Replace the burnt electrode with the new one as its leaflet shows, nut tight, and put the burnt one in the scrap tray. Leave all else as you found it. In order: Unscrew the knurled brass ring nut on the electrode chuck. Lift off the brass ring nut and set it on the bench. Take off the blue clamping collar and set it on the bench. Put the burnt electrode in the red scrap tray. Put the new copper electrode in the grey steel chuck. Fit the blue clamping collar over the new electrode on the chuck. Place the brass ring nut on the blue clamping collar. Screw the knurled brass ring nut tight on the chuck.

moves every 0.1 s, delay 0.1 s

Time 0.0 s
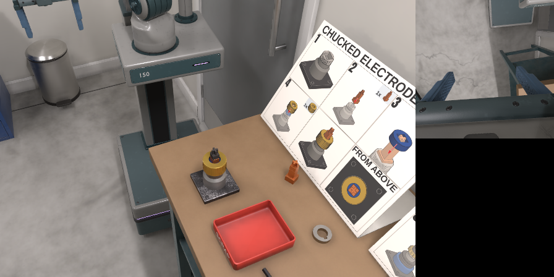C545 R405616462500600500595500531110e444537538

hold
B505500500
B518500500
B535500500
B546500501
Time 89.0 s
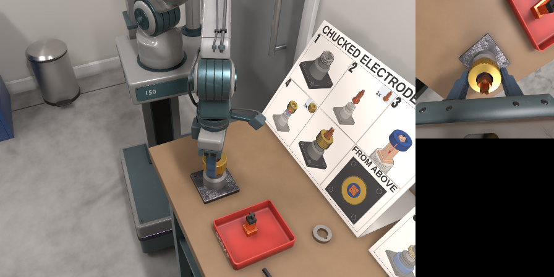C545 R504658389500600500473500404053e504562468

R499501501500555500500
R499501501500556500500
R499501501500552501500
R498500500500533501500
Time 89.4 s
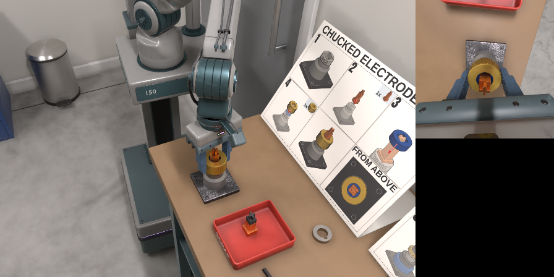C545 R504658389501600500411501453053e512566470

R498500500
hold
hold
R498500500500500501515
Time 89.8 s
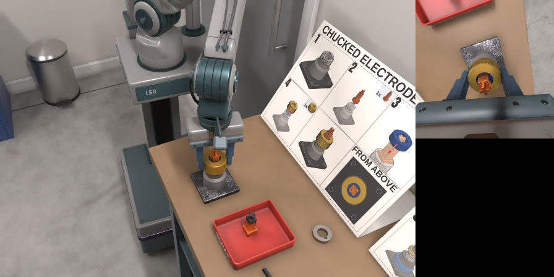C545 R504658389501600500402501481053e515568471

R498500500500500501511
hold
hold
R500501500500487500500
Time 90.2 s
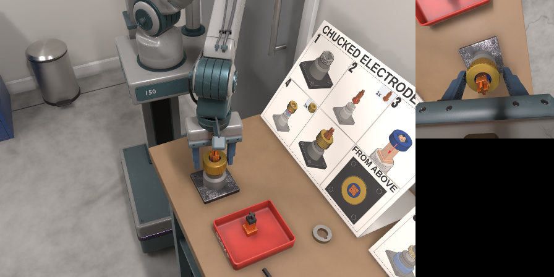C545 R504658389500600500402500481064e515568471

R500500500500466500500
R500500500500451500500
R500500501500445500500
R500500501501444500500
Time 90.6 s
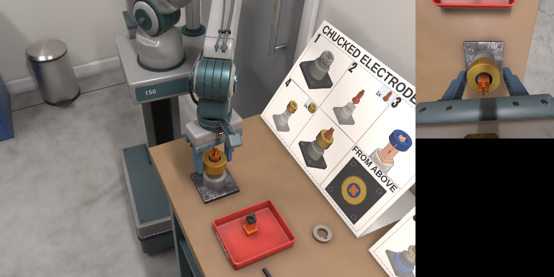C545 R504658389500600500424500435064e509564470

R500499500501445500500
R500500499500445500500
R500500500500445500500
R500500500500445500500
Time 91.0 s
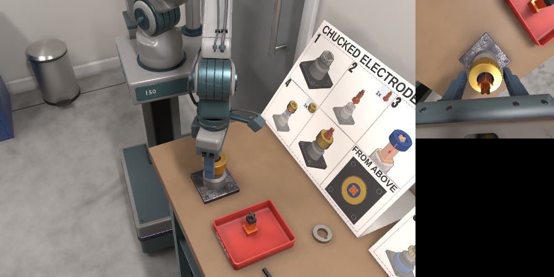C545 R504658389500600500495500400064e501561468

R500500500500445500500
R500500500500445500500
R500499500501445500500e487496497
R500499500501445500500
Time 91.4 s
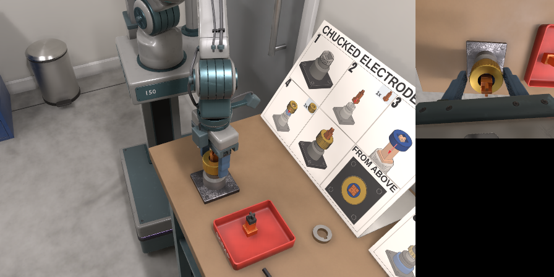C545 R503658389500600500569500428064e495559466

R501500500500445500500
R500500500500445500500
R500500500500444500500
R500500500500444500500
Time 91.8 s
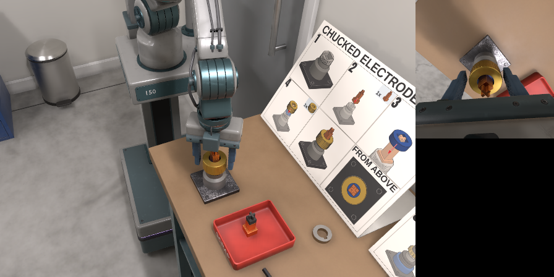C545 R503658389500600500599500490064e490558465

R500500500500445500500
R500500500500445500500
R500500500500445500500
R500499500500445500500
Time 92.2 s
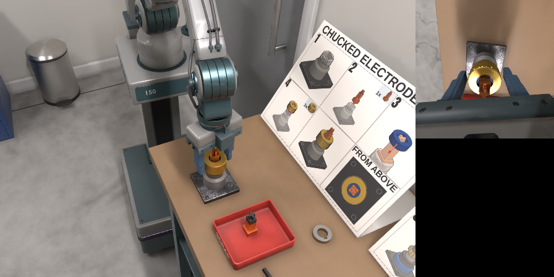C545 R503658389500600500569500573064e482557463

R500499501500445500500
R500500500500445500500
R500500500500445500500e490501497
R500500500500445500500
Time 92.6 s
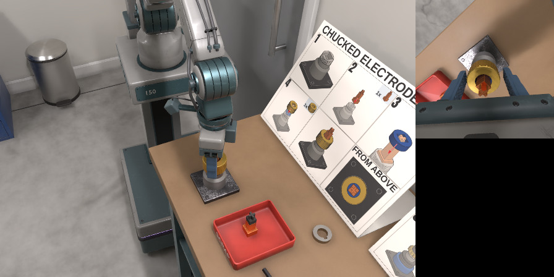C545 R503658389500600500495500600064e476557461

R501500501500445500500
R500500500499445500500
R499500500499445500500
R500500500500445500500
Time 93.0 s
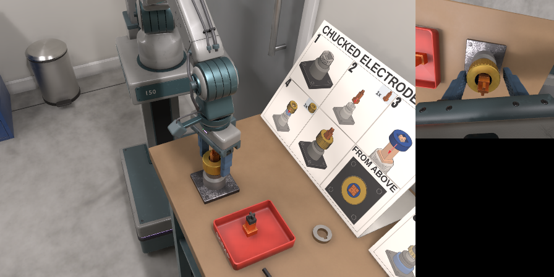C545 R503658389500600500431500573064e472557459

R500500500500445500500
R500500500500444500500
R500500500500444500500
R500500500500457500500
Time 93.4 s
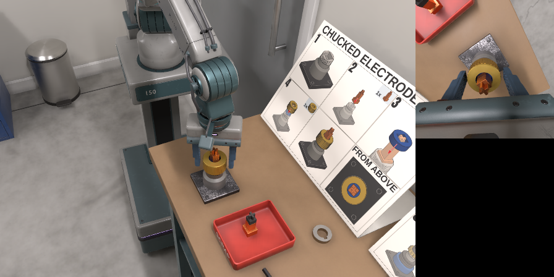C545 R503658389500600500401500489064e464559456

R500500500500479500500
hold
hold
R500500500500500499473
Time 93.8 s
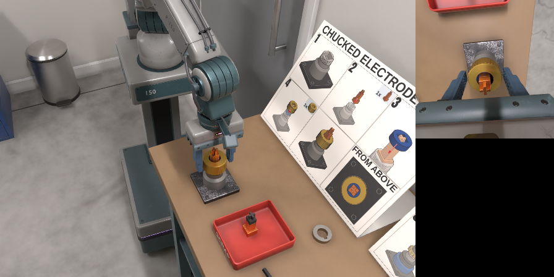C545 R503658389500600500408500461064e463559456

hold
hold
hold
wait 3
R500500500500523500500
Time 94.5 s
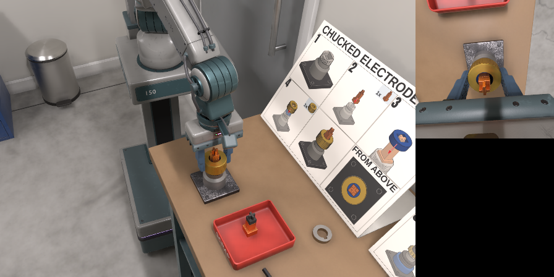C545 R503658389500600500408500461052e463559456

R500500500500546500500
R500500500501555500500
R500500500501555500500
R499500500500555500500
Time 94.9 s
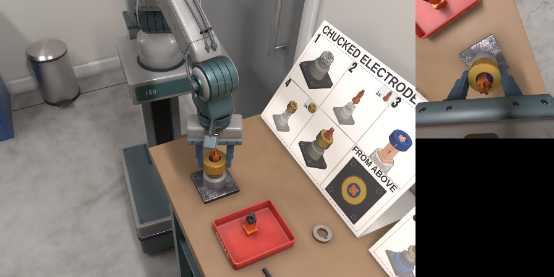C545 R503658389500600500402500522052e468558458

R499500500500555500500
R498500501500556500500
R498500501500556500500
R498500501500555500500
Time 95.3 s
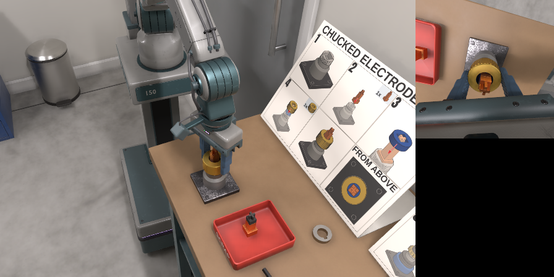C545 R504658389500600500449500586052e474557460

R498500502500555500500
R497500502500556499500
R497500502500556499500
R497500503500555500500
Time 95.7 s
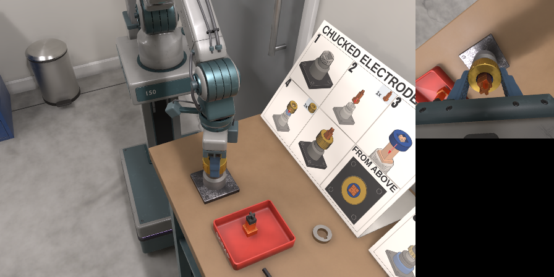C545 R504658388500600500527500596052e480557462

R497500503500555500500
R497501503500555500500
R497501504501556500500
R497501504501556500500
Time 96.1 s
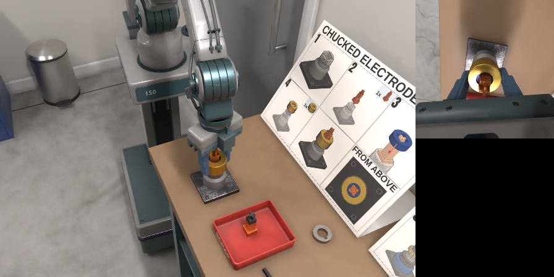C545 R504658388500600499588500547052e485557464

R498501504501555500500
R498501504501555500500
R498501504501555500500
R498501504501555499500
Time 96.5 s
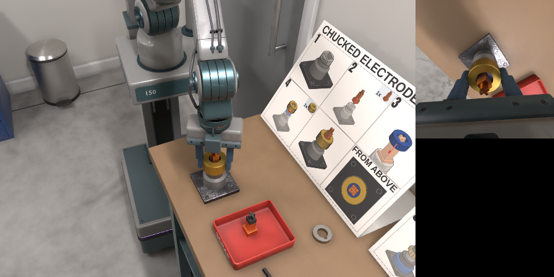C545 R504658388500600499597500478052e490558465

R499501504501555499500
R499501504500555499500
R499501504500556499500
R499501503500556499500
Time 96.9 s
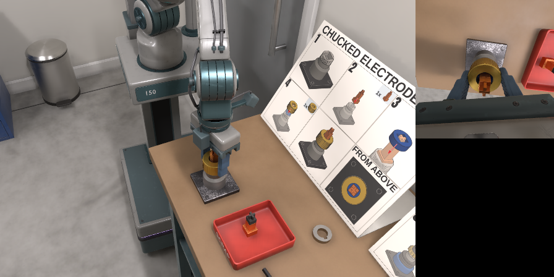C545 R503659388499600500542500409052e498560467

R499501503500555499500
R499501503499555499500
R499501502499555499500
R499501502499555500500e520508505
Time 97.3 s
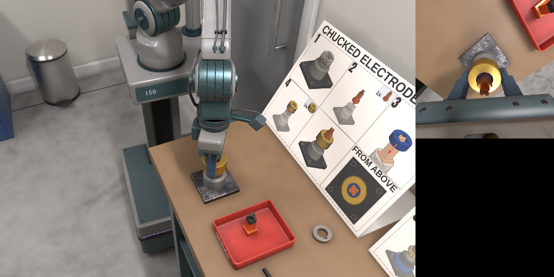C545 R504659389500600500463500407052e504563468

R499501501499555500500
R499501501499556500500
R499500501499552500500
R498500501499533501500
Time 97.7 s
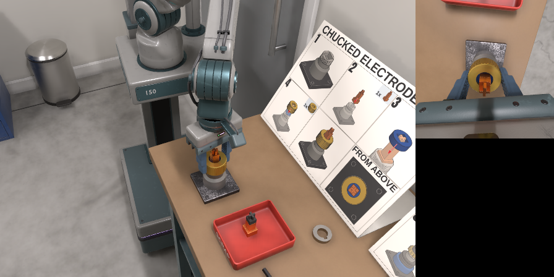C545 R504659389501600500407501462052e512566470

hold
R498500500500502501500
hold
hold
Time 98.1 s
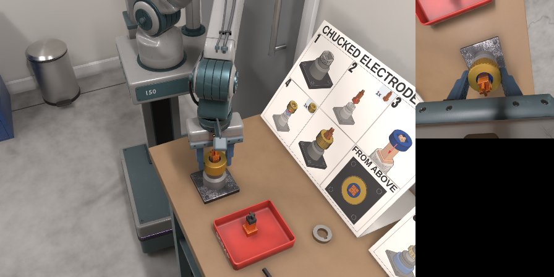C545 R504659389501600500402501481052e513567470

R498500500500499501514
R498500500500499501512
hold
hold
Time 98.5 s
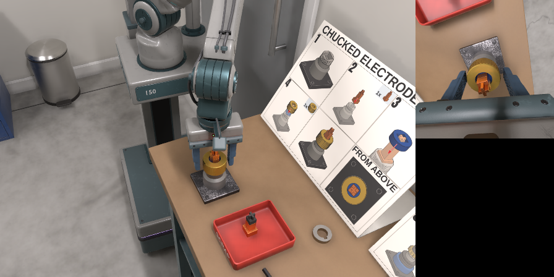C545 R504659389500600500402500481064e513567470

R500501501500496500500
R500501501500478500500
R500500500500457500500
R499499499500446500500
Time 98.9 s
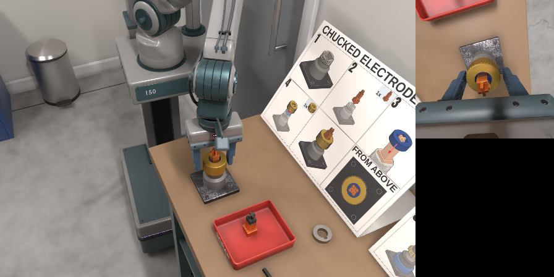C545 R504659389500600500405500469064e512566470

R500500500500444500500
R500500500500445500500
R500500500500445500500
R500499500500445500500
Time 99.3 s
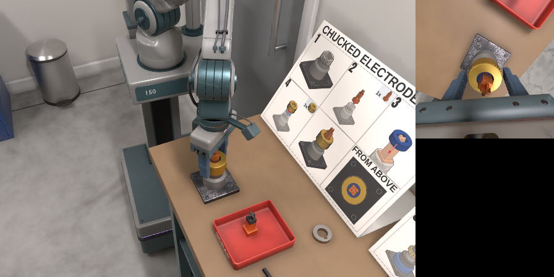C545 R504659389500600500456500410064e504562469

R500499500501444500500
R500500500501444500500e487496496
R500500500500445500500
R500500500500445500500
